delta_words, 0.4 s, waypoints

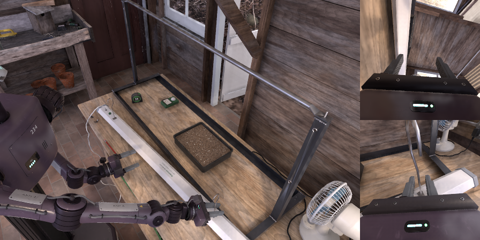R 151 977 534, 89 38 25, 28 -3 -96, 26. L -229 984 809, 89 -2 46, -8 -99 11, 80. Camera 1085, -1 67 74, 100 1 0

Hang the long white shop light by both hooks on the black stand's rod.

R right 0 close 26 L right 0 tipaway 0
